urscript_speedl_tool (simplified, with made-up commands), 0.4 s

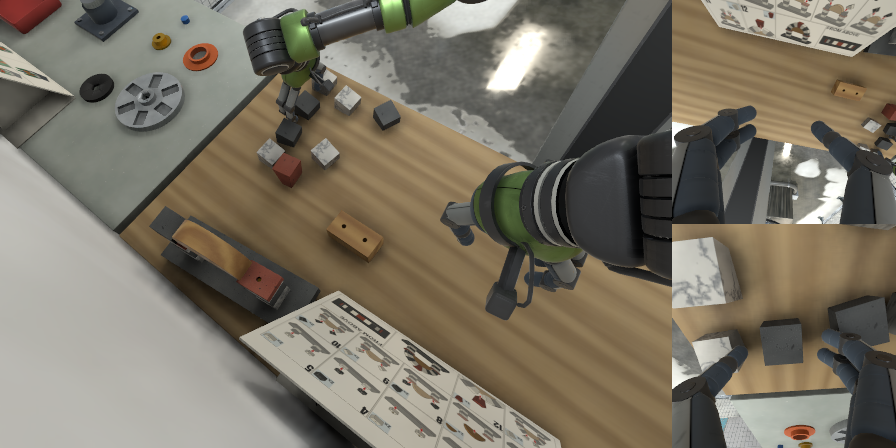R -162 699 630, -13 99 11, -61 0 -79, 79, tips 0 -49 145, 12 49 146, -12 45 147. L 124 418 147, 7 99 9, -86 1 50, 60, tips 0 39 145, 12 -38 146, -12 -38 147. Base. Camera 739, -12 91 41, 99 13 0

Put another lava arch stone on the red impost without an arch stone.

right: speedl(in_tool([0.000, -0.001, 0.001, 0.00, 0.00, 0.00]), a=5)
right: rq_move(104)
right: set_thumb([0.000, 0.012, 0.000])
right: set_index([0.000, -0.012, 0.000])
right: set_middle([0.000, 0.000, 0.000])
left: speedl(in_tool([0.000, 0.000, 0.000, 0.00, 0.00, 0.00]), a=5)
left: rq_move(134)
left: set_thumb([0.000, 0.000, 0.000])
left: set_index([0.000, 0.000, 0.000])
left: set_middle([0.000, 0.000, 0.000])
set_base([0.000, 0.000, 0.000])
